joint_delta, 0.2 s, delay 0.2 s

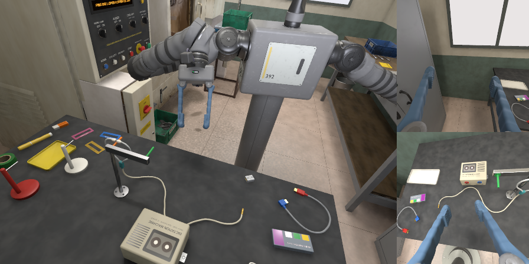R joints 38 68 -11 140 -152 120 15, 464 -333 258, 63 5 -78, -4 -99 -9, 55. L joints 6 63 66 125 -128 105 -35, 394 526 502, 98 -11 -19, -15 -97 -18, 124. Camera 954 -309 612, -79 -1 -62, -8 99 7

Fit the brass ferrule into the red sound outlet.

R770379143426359626588500 L500498501500501500498500
